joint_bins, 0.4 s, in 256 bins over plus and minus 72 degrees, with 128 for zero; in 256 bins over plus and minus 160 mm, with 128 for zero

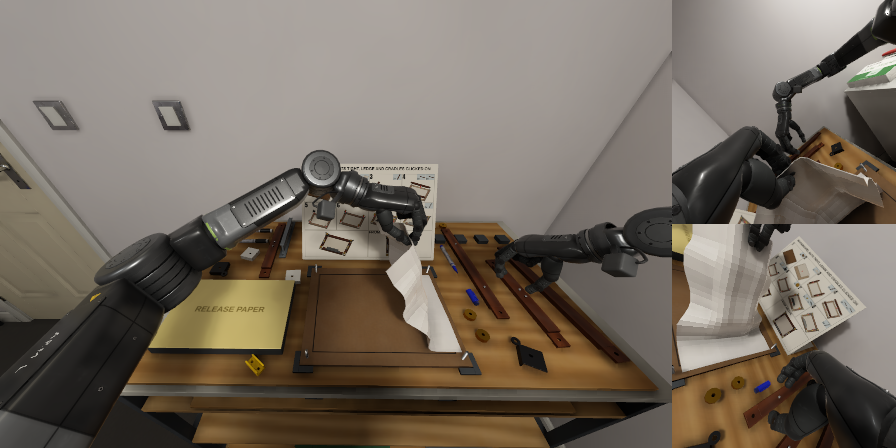R joints 62 82 -45 103 98 -65 -17, 461 -398 145, 0 0 -100, 82 57 0, 40, tips 15 19 125, 24 74 126, 7 75 125, -10 40 66, -22 39 60. L joints 89 12 -68 76 121 -55 -45, 480 -157 247, -7 -49 -87, 13 86 -50, 0, tips 15 -35 123, 22 -46 123, 6 -43 123, -10 -43 56, -22 -41 51. Torso joints 228. Base. Head 0 30. Camera 136 -3 531, 81 0 -59, 0 -100 0

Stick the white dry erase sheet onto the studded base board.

128 128 128 128 128 128 128 107 128 128 128 128 128 128 128 128 128 128 128 128 128 128 128 125 132 129 132 128 128 126 0 128 128 128 128 128 128 128 128 128 128 128 128 128 128 128 128 128 128 128 128 128
